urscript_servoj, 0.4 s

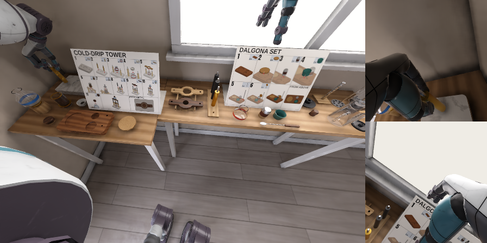R joints 117 38 -61 103 68 -88 40, 782 -78 382, -1 1 -100, 94 34 0, 119, tips 21 -14 152, 30 130 154, 6 130 155. L joints -23 107 27 60 78 -82 112, 560 962 133, 1 0 -100, 58 -81 0, 9, tips 21 -36 153, 24 -77 155, 9 -54 93. Torso joints 376. Base. Camera 221 25 552, 52 19 -83, 35 -94 0
servoj([2.0491, 0.6623, -1.0670, 1.7953, 1.1898, -1.5409, 0.6923]) # right
rq_move(0) # right
set_thumb([0.021, -0.014, 0.152]) # right
set_index([0.030, 0.130, 0.154]) # right
set_middle([0.006, 0.130, 0.155]) # right
servoj([-0.3968, 1.8706, 0.4719, 1.0493, 1.3566, -1.4399, 1.9541]) # left
rq_move(235) # left
set_thumb([0.021, -0.036, 0.153]) # left
set_index([0.024, -0.077, 0.155]) # left
set_middle([0.009, -0.054, 0.093]) # left
set_torso([0.376])
set_base([0.000, 0.000, 0.0000])

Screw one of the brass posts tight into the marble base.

servoj([-0.0906, 1.6268, 0.4375, 1.2577, 1.0250, -1.2612, 1.4627]) # left
rq_move(255) # left
set_thumb([0.023, -0.054, 0.149]) # left
set_index([0.026, -0.058, 0.149]) # left
set_middle([0.009, -0.054, 0.086]) # left
set_base([0.000, 0.000, 0.0001])
